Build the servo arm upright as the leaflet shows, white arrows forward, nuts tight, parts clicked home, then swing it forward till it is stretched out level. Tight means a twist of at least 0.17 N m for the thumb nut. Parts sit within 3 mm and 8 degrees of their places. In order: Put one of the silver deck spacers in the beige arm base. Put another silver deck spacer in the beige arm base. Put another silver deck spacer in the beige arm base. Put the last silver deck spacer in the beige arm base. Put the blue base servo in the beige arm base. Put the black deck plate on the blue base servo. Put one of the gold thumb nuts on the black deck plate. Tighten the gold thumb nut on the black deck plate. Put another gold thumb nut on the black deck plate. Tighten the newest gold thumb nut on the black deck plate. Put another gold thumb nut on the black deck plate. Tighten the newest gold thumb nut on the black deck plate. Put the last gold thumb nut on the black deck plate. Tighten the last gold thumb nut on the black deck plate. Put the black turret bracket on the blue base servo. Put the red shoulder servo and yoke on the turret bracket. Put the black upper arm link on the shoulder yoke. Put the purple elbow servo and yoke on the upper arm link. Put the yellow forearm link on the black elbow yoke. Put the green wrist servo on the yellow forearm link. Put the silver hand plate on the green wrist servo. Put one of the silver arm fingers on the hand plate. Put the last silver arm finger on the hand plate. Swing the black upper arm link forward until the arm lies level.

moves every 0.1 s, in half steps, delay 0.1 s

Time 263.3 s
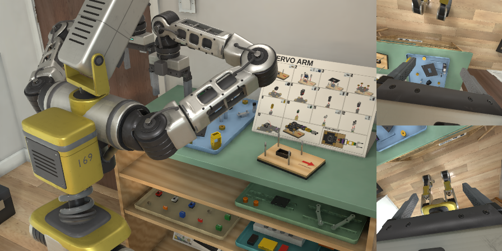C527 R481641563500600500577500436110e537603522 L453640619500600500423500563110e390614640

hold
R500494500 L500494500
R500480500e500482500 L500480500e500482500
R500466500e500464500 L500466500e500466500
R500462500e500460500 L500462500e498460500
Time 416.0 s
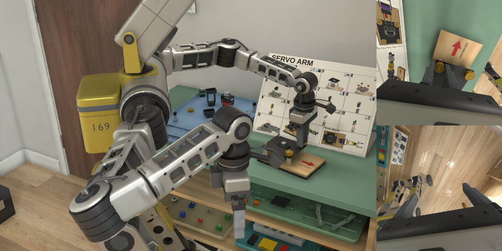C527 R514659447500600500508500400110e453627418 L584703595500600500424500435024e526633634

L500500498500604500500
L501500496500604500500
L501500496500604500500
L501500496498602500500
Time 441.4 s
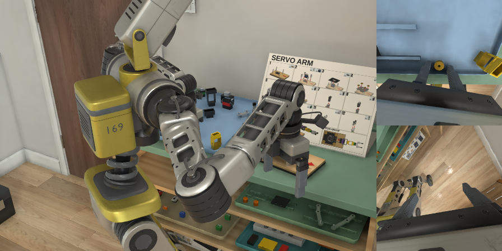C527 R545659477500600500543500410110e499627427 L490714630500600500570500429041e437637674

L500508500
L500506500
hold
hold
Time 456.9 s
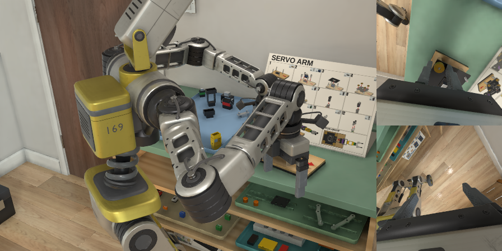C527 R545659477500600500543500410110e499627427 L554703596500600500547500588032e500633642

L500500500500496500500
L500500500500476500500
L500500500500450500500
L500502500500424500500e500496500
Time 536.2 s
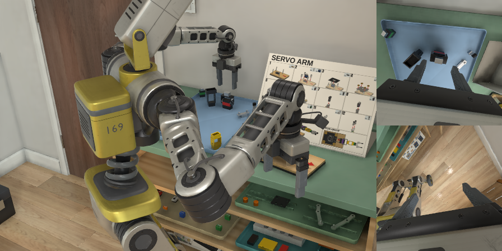C527 R545659477500600500543500410110e499627427 L531693699500600499576499435061e465628670

L500508500
L500506500500500500500
hold
hold
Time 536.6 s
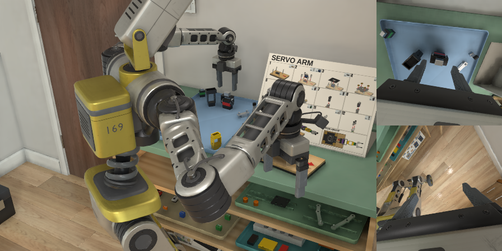C527 R545659477500600500543500410110e499627427 L531694699500600500576500435061e465629670

hold
L500510502
L500522502500498500500
L500536502
L500546502
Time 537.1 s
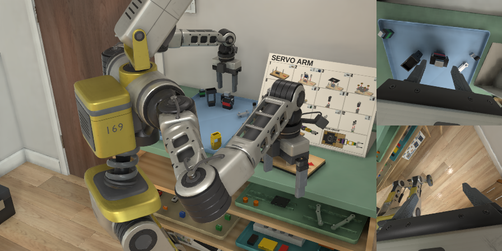C527 R545659477500600500543500410110e499627427 L531697700500600500576500435061e466630670

L500540500
L500528500
L500518500
L500510500
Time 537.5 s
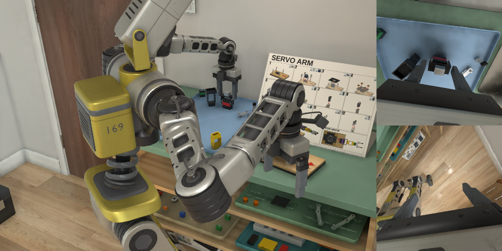C527 R545659477500600500543500410110e499627427 L530705700500600500576500435061e467634669

L500504500
L500502500
L500502500500500500476
hold
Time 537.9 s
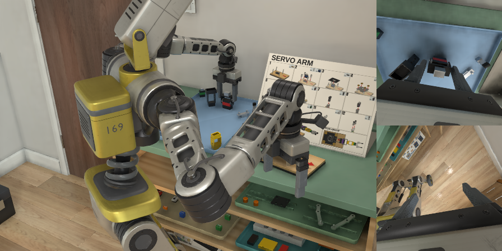C527 R545659477500600500543500410110e499627427 L530706700500600500576500435061e467634669

hold
hold
L500498500
L500488500
L500470500
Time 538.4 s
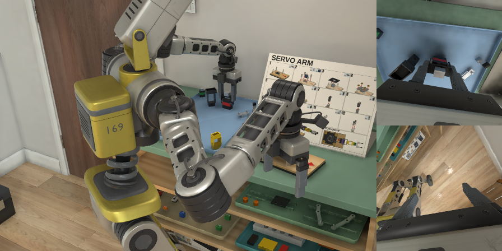C527 R545659477500600500543500410110e499627427 L530706700500600500576500435050e467634669

L500442500
L500420498
L501414494500502500500
L502422486500506502500
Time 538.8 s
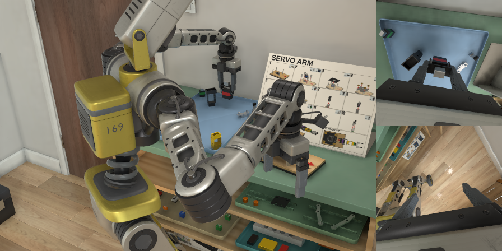C527 R545659477500600500543500410110e499627427 L531690699501600500576499435050e464627671

L505446468500514502500
L508474449500520500500
L512492433500528500500
L516500421500534500500
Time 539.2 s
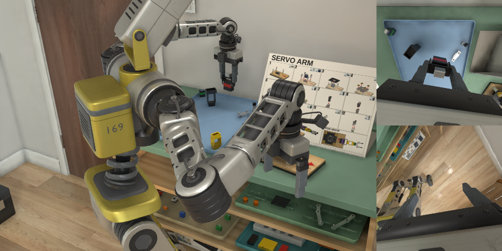C527 R545659477500600500543500410110e499627427 L532683689500600500565500424050e462624671

L517500416498536500500e502492498
L517498416498534500500
L519496416500534500500
L523496416500536500500
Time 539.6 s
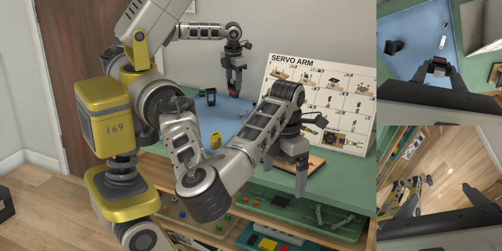C527 R545659477500600500543500410110e499627427 L536682670500600500542500409050e464623671

L522496418498536500500
L524496419498536502500
L524496419500536502500
L526496419500534500500
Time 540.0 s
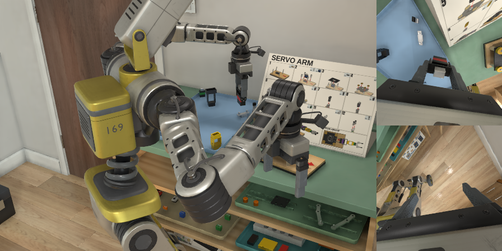C527 R545659477500600500543500410110e499627427 L541681654500600500519500402050e469622668

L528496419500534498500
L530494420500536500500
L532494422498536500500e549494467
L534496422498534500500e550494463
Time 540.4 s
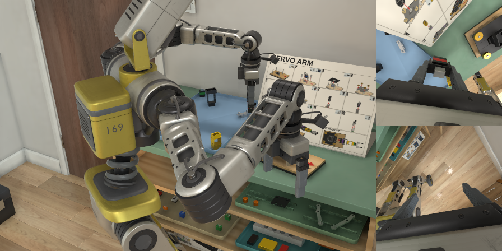C527 R545659477500600500543500410110e499627427 L549680634500600500488500401050e482622661

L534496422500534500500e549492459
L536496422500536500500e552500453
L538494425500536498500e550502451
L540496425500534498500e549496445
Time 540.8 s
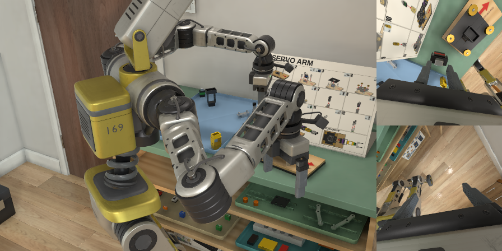C527 R545659477500600500543500410110e499627427 L557679617500600500461500408037e493621651

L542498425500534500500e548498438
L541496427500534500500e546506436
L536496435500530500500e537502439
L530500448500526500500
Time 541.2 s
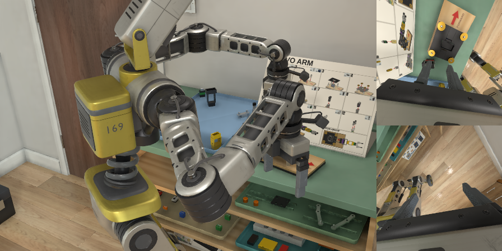C527 R545659477500600500543500410110e499627427 L565679601499600500439500420037e503621637

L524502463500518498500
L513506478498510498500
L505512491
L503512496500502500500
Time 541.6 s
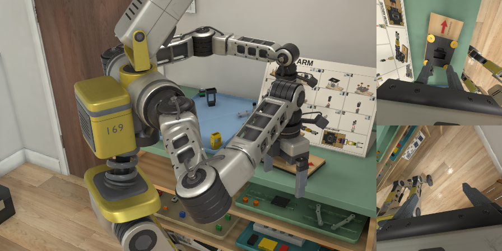C527 R545659477500600500543500410110e499627427 L569680595500600500432500427037e506622631

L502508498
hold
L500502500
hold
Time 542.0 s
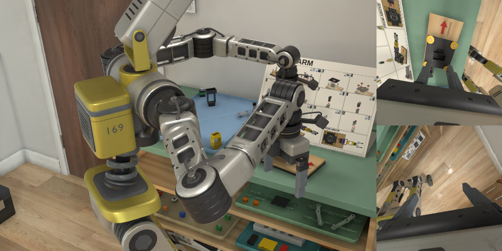C527 R545659477500600500543500410110e499627427 L569681595500600500432500427037e507623630

hold
hold
L495502509500496500530
L489508519500492500500
L481516532500486500500
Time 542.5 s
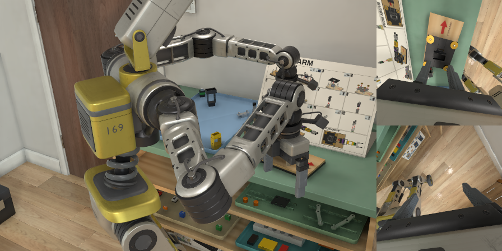C527 R545659477500600500543500410110e499627427 L568682596500600500433500425067e506623633

L473522546500478500500
L464528563500470500500
L459530571500466500500
L460528565500470500500
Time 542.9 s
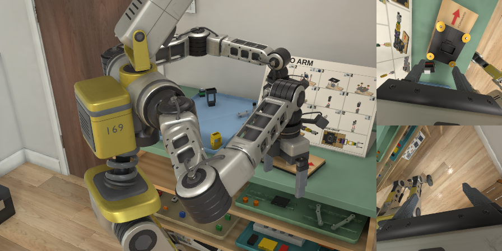C527 R545659477500600500543500410110e499627427 L562687608500600500448500414067e498625645

L468526554500476500500
L476524539500482502500
L486520524500488502500
L494516511500494500500
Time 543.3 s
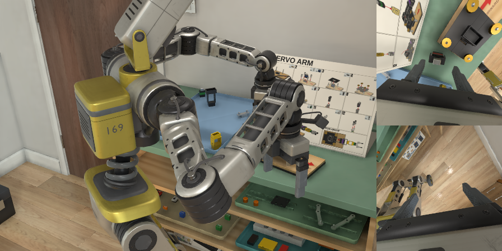C527 R545659477500600500543500410110e499627427 L555693618500600500464500407067e492627652

L497512504
L500508500
L500504500
L500502500
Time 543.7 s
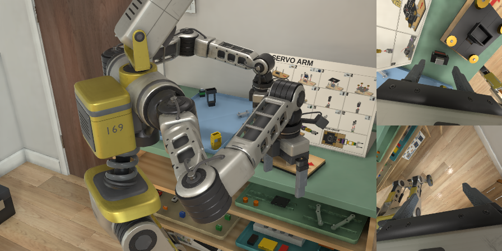C527 R545659477500600500543500410110e499627427 L555695619500600500465500406067e492628653

hold
hold
L500510498
L502522498500502500500
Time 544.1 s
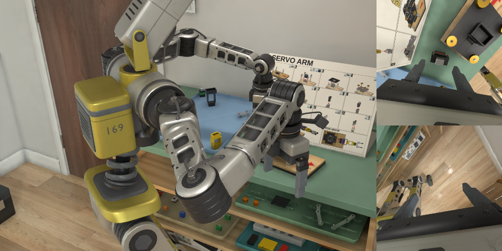C527 R545659477500600500543500410110e499627427 L555696619500600500465500406067e492629652

L502538498
L502548498500502500500
L500542500
L500528500
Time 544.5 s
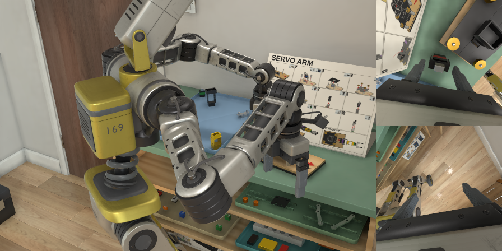C527 R545659477500600500543500410110e499627427 L555704619500600500464500407067e493632651

L500516500
L500510500
L500506500
hold
